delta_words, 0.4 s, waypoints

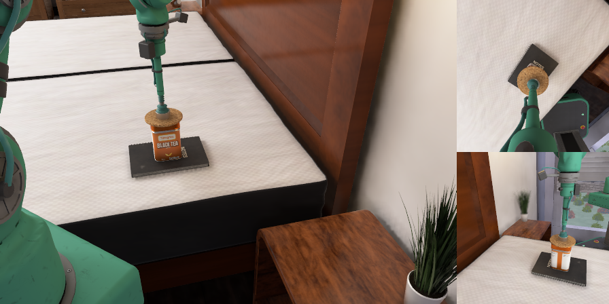R -171 486 921, 0 100 0, 86 0 -51, 40. Camera 674, 0 55 83, 100 0 0

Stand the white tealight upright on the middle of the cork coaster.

R up 34 near 1 tipaway 0
